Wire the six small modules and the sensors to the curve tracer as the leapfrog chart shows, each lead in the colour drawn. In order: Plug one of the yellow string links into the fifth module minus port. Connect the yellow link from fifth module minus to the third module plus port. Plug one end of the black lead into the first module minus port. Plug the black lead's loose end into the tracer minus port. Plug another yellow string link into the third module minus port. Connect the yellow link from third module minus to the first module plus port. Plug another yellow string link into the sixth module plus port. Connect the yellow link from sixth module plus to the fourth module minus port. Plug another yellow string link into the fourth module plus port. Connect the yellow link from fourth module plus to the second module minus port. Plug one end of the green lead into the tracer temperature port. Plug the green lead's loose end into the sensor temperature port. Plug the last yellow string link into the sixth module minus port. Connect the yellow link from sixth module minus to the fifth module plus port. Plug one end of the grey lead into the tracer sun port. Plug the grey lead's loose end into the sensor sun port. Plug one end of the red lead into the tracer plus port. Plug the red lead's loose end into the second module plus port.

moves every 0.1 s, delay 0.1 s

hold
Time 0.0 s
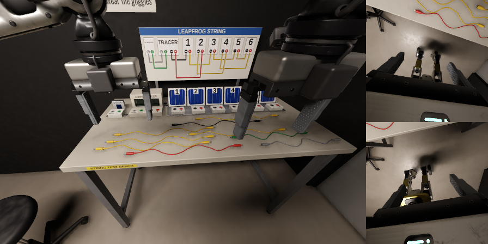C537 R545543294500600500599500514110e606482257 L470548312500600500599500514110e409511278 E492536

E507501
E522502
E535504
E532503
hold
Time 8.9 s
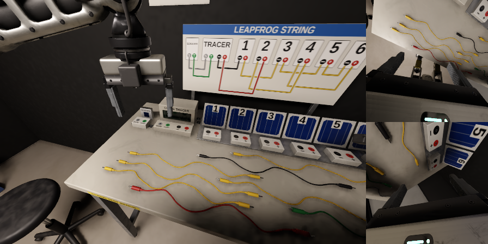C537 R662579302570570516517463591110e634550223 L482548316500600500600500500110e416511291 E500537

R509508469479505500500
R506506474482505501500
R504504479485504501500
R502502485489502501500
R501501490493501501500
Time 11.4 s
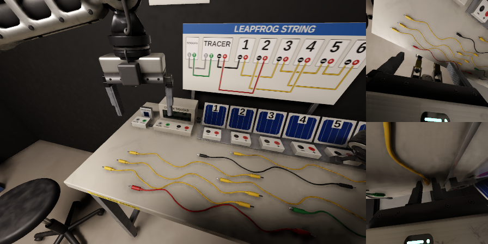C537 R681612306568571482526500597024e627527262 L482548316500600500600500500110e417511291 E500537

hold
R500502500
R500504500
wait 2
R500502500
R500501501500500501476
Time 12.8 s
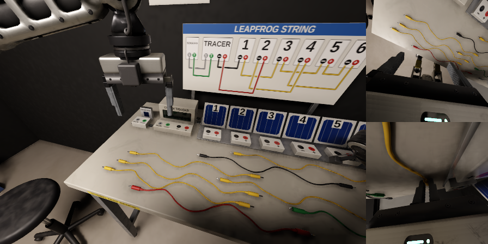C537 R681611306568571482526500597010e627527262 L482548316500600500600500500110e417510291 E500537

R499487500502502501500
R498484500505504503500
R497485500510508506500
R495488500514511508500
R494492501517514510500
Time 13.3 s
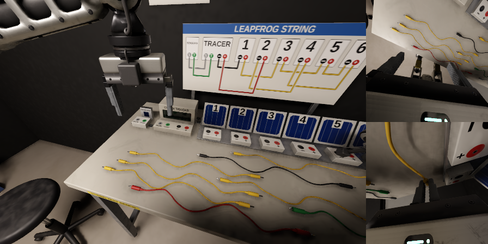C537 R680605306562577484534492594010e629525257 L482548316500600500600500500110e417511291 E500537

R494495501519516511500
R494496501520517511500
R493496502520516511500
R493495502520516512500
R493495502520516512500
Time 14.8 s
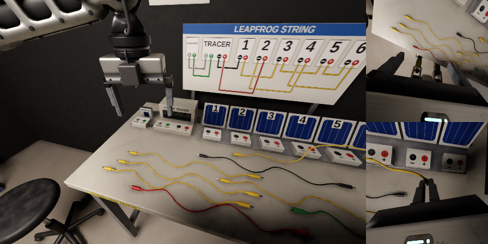C537 R667591311517582554599484495010e627570220 L482548316500600500600500500110e416511292 E500537

R486495528517514510500
R486501537514511508500
R490507540509507505500
R494510536505504503500
R499511526e504494514
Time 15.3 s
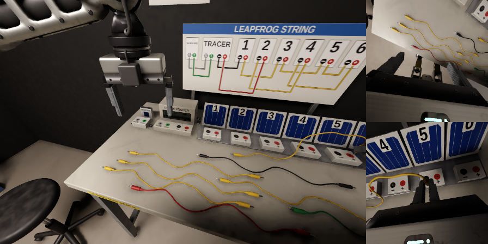C537 R661591327518572567597499475010e625574225 L482548316500600500600500500110e417511291 E500537

R502511516501500500500
R502510507
R501507502
R500505500
R500503500
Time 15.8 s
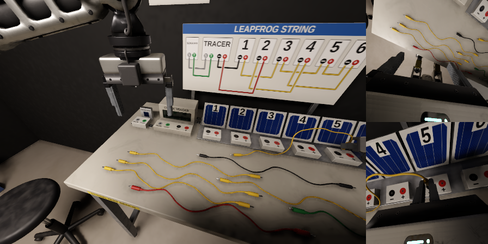C537 R661596333518571568597500475010e626573230 L482548316500600500600500500110e417511291 E500537

hold
hold
hold
hold
hold
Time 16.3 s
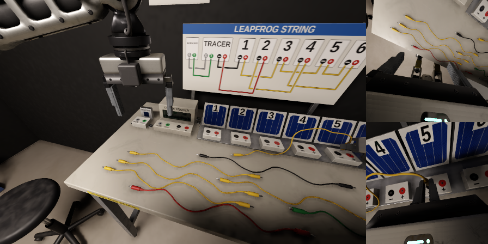C537 R661597333518571568597500475010e626573230 L482548316500600500600500500110e417511291 E500537

R500501499
R500503499501500500500
R500505499
R501506499501500499500
R501506500
R500508500500500500500
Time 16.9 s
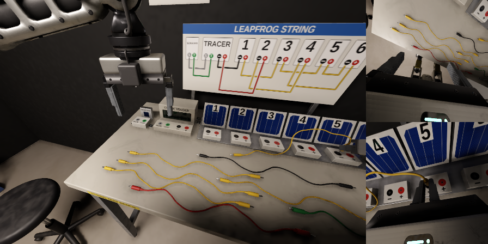C537 R662598333518570569597500475010e625575229 L482548316500600500600500500110e417511291 E500537

R500511499498500501500
R501515498497500501500
R501519497496500501500
R501519496
R501519496497501501500
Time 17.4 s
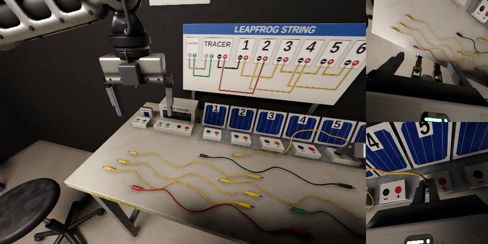C537 R662602333518570569597500475010e625576230 L482548316500600500600500500110e417511292 E500537

R501514497499501500500
R500506498499501500500
R500499499499500500500
R500498500
R500498500499500500500
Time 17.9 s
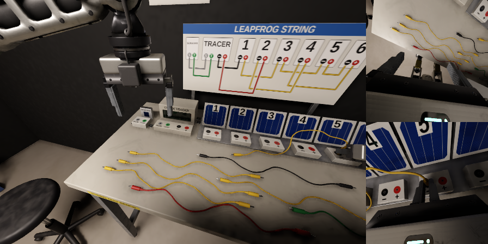C537 R662603333518569570597500475010e624577229 L482548316500600500600500500110e416511291 E500537

hold
hold
R500498499500500500510
R500498499500500500516
hold
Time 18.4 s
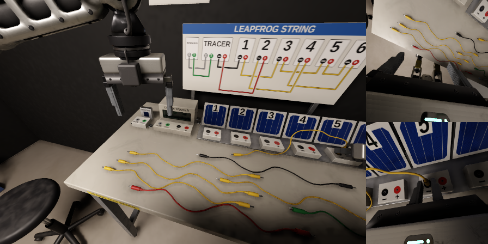C537 R662602333518569570597500475027e624576229 L482548316500600500600500500110e417511291 E500537

R499500497
R498494492
R495488486499501501500
R489482480497503503500
R482479476495505507500
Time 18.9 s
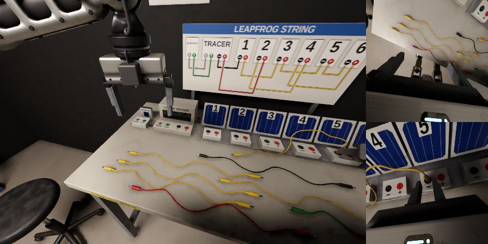C537 R660599328518570569596501474026e624576226 L482548316500600500600500500110e417511291 E500537

R473480476491508512500
R465483477488512516500
R459485481486514518500
R454488484484515520500
R451491491483516521500e513477517
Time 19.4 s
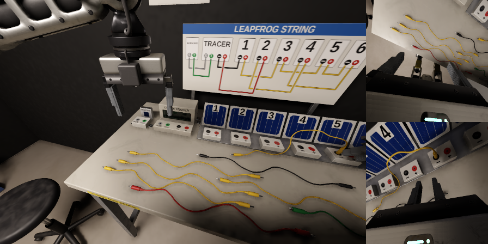C537 R643589317510586551587517454026e626573223 L482548316500600500600500500110e417511291 E500537

R449495497484516522500e513472520
R448498503484515521500e512470523
R448500507484514521500
R452500508485514519500
R456500508487514517500e500490526
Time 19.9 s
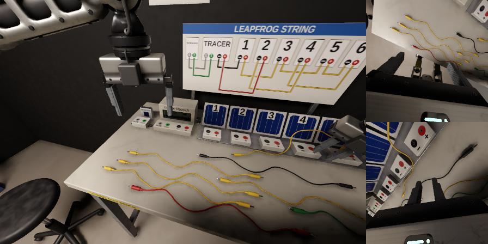C537 R616587317486596524561528426026e632559234 L482548316500600500600500500110e417510291 E500537

R456500509488514518500e491514531
R451501512486514520500
R449502514485515520500
R451505517485515520500e483518532
R457510521485515520500e483515527
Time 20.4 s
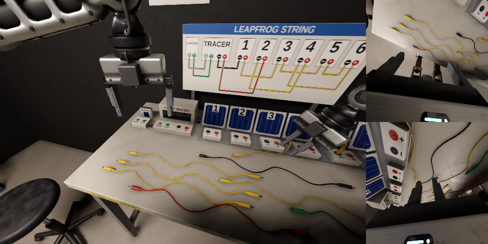C537 R590588323458590507530521407026e627564251 L482548316500600500600500500110e417511291 E500537

R463514524485515520500e480518525
R469517524486514519500
R476518521489512515500
R484518514493508510500
R492516507497504505500
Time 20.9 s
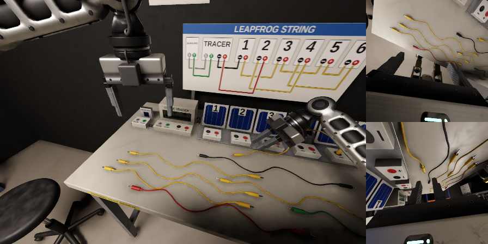C537 R573597335430572500501501400026e615574265 L482548316500600500600500500110e417511291 E500537

R497514503
R500510501
R500505500
hold
hold
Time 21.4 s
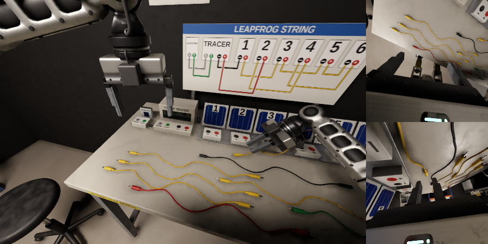C537 R572601336429571500500500400026e614576265 L482548316500600500600500500110e417511291 E500537

R495505500500502500500
R489511500500503500497
R483516500500504500500
R480518500500505500500
R483517500
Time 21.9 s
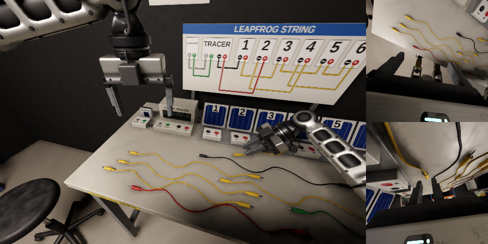C537 R566606336430571504495500400023e613579263 L482548316500600500600500500110e417511291 E500537

R490514500
R495509501
R497506501500501500500
R499503500
hold
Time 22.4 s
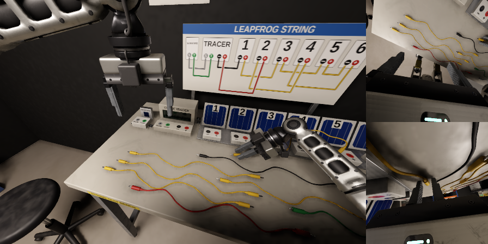C537 R562612336430571506492500400023e611582262 L482548316500600500600500500110e417511291 E500537

hold
R500502500500499500477
hold
hold
hold
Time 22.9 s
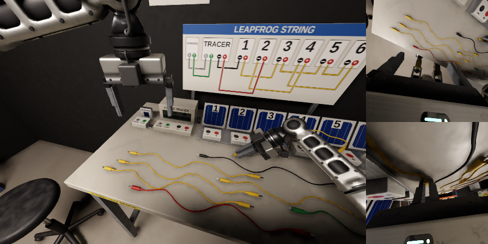C537 R562612336429571505493500400010e611582262 L482548316500600500600500500110e417511292 E500537

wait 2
R500498500
R500493500
R502485499501499498500
R505481498503496495500
R510480496507492490500
R514481494510489487500
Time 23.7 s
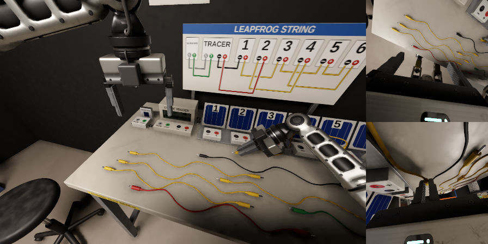C537 R563607336432573505495503400010e613580263 L482548316500600500600500500110e417511291 E500537

R517483493512487484500
R519485493513486481500
R520486493513485480500
R520486493513484481500
R520485493514484481500
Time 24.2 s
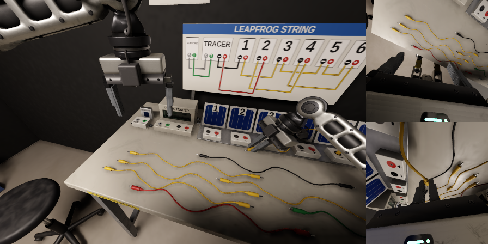C537 R573597332459591511527523406010e620570261 L482548316500600500600500500110e417511291 E500537

R520486493514485481500
R521488496513485480500
R522490500513485480500
R523493504514485481500
R524497507514485481500
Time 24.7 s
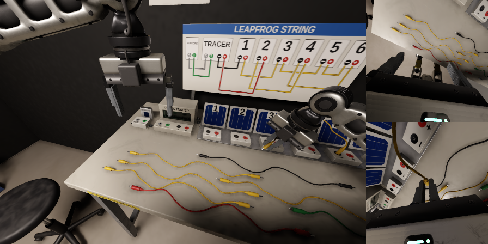C537 R584591330486596525558529424010e625563257 L482548316500600500600500500110e417511291 E500537

R525500510514485481500
R525501512514485481500
R524501512514485480500
R524500512514485480500
R523501513513485482500
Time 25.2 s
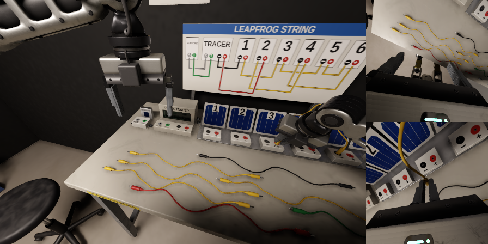C537 R597590335509587549585519451010e630557249 L482548316500600500600500500110e416511291 E500537

R521502515512487484500
R518504518509490487500
R515507519506493491500
R510510516504496495500
R505510512
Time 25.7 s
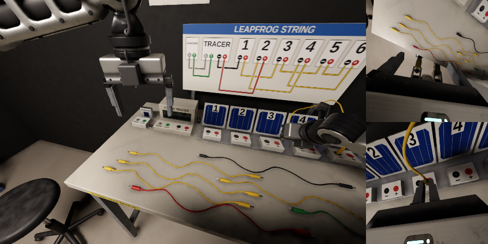C537 R607592344518572567596501473010e632554244 L482548316500600500600500500110e417511291 E500537

R502509506
R500507502
R500505500
R500502500
R500501500
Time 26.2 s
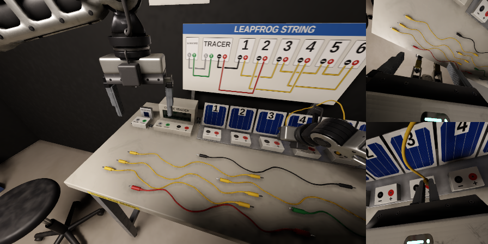C537 R609597347518571568597500474010e631557245 L482548316500600500600500500110e416511291 E500537

hold
hold
hold
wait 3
R500501500
R500502500
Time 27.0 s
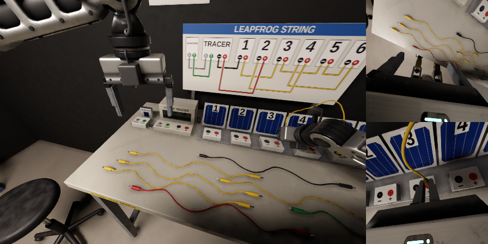C537 R609597347518571568597500474010e631558245 L482548316500600500600500500110e417511291 E500537

R500504500501500500500
R500506500
R500507499
R500508499
R500511500497500500500
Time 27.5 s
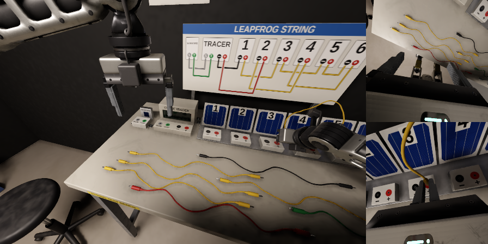C537 R609599347518570569597500474010e631558244 L482548316500600500600500500110e417511291 E500537

R501515499494500501500
R501518498492500502500
R501519497493500502500
R501519496496501500500
R501516496499501499500
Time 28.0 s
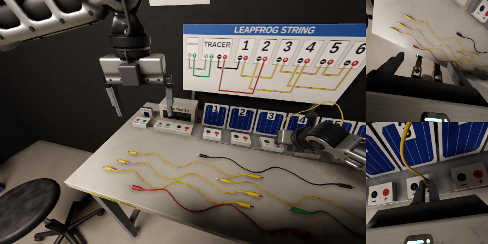C537 R609603348517573566597501475010e631560246 L482548316500600500600500500110e417511292 E500537

R501514496500500500500
R501512496500500500500
R501505498500501500500
R500499500499501500500
R500498500
